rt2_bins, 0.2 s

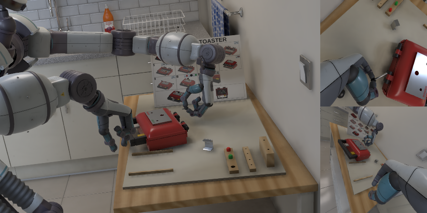R 519 -330 178, 0 0 -100, 74 67 0, 7, tips 22 39 153, 24 78 155, 8 54 93. L 729 176 67, -82 11 -57, -50 36 79, 1, tips 24 -42 133, 27 -70 135, 9 -56 78. Base. Camera 729 -1576 754, -5 93 -35, 99 2 -11

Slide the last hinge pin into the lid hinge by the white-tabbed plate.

0 128 128 128 128 128 128 240 128 128 128 128 128 128 128 128 128 118 136 128 143 137 151 254 128 128 128 128 128 128 128 128 128 128 128 128
